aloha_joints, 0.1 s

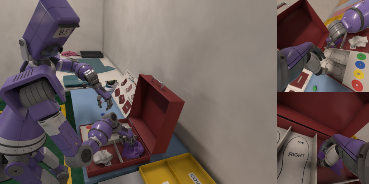R joints 39 20 -50 100 -9 -86 72, 471 -89 21, 5 -2 -100, 92 -38 5, 34, tips 14 22 124, 24 71 125, 6 71 125, -10 40 66. L joints 75 60 -73 139 48 -65 40, 362 98 194, 0 0 -100, -77 64 0, 34, tips 15 -22 124, 24 -71 125, 7 -72 125, -10 -40 66. Torso joints 494. Base. Camera 137 -867 806, 39 81 -44, 92 -39 10
[1.308, 1.048, -1.273, 2.426, 0.844, -1.130, 0.705, 0.35, 0.015, -0.022, 0.124, 0.024, -0.071, 0.125, 0.007, -0.072, 0.125, -0.010, -0.040, 0.066, 0.681, 0.343, -0.878, 1.744, -0.153, -1.502, 1.261, 0.35, 0.014, 0.022, 0.124, 0.024, 0.071, 0.125, 0.006, 0.071, 0.125, -0.010, 0.040, 0.066, 0.494, 0.000, 0.000, 0.000]

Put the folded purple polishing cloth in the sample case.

[1.310, 1.047, -1.272, 2.426, 0.846, -1.131, 0.704, 0.35, 0.015, -0.022, 0.124, 0.024, -0.071, 0.126, 0.007, -0.071, 0.125, -0.010, -0.040, 0.066, 0.679, 0.343, -0.882, 1.737, -0.159, -1.495, 1.265, 0.30, 0.015, 0.026, 0.124, 0.024, 0.067, 0.125, 0.006, 0.067, 0.125, -0.010, 0.040, 0.066, 0.494, 0.000, 0.000, 0.000]
